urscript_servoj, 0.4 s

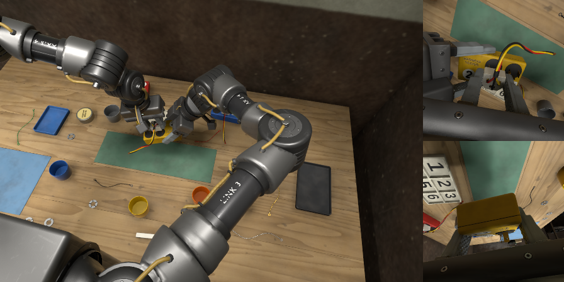R joints 88 33 -100 89 -54 25 46, 538 -121 146, -16 56 -81, -96 -27 0, 65. L joints 106 -9 -109 85 -60 8 -157, 518 -97 197, 14 -17 -97, -27 94 -21, 31. Torso joints 785. Base. Camera 95 -359 898, 50 10 -86, 24 -97 3
servoj([1.5351, 0.5721, -1.7522, 1.5540, -0.9376, 0.4397, 0.7967]) # right
rq_move(105) # right
servoj([1.8466, -0.1497, -1.9057, 1.4842, -1.0516, 0.1458, -2.7438]) # left
rq_move(182) # left
set_torso([0.785])
set_base([0.000, 0.000, 0.0000])

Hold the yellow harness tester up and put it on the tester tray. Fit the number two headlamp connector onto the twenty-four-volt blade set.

servoj([1.5353, 0.5727, -1.7511, 1.5549, -0.9375, 0.4405, 0.7975]) # right
rq_move(128) # right
servoj([1.8355, -0.1544, -1.9093, 1.4624, -1.0494, 0.1670, -2.7561]) # left
rq_move(255) # left
set_base([0.000, 0.000, 0.0002])
